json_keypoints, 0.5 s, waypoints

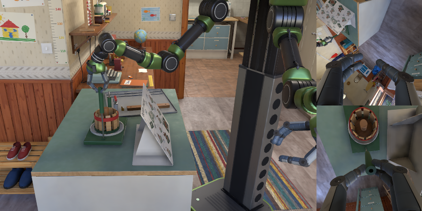R 738 -262 302, -8 4 -100, -85 51 10, 9, tips 0 -14 145, 12 14 146, -12 11 146. L 574 635 395, 38 -66 -64, 30 75 -59, 30, tips 0 24 145, 12 -23 147, -12 -23 147. Base. Camera 1191 1014 790, -49 -78 -39, -85 52 2
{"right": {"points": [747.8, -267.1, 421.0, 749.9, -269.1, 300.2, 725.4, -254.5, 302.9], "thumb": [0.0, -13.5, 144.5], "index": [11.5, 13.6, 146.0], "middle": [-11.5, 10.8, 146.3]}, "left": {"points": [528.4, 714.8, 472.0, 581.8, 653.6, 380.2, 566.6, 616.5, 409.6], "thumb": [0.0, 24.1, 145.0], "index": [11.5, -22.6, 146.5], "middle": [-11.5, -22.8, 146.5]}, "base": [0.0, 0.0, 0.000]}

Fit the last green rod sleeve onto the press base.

{"right": {"points": [748.8, -265.3, 334.0, 747.1, -266.2, 213.6, 730.0, -256.0, 215.5], "thumb": [0.0, 9.9, 133.2], "index": [11.5, -9.9, 134.3], "middle": [-11.5, -10.1, 135.7]}, "left": {"points": [528.5, 715.1, 471.7, 581.9, 653.9, 380.0, 566.7, 616.8, 409.4], "thumb": [0.0, 24.2, 145.0], "index": [11.5, -23.1, 146.4], "middle": [-11.5, -22.5, 146.4]}, "base": [0.1, 0.2, 0.001]}
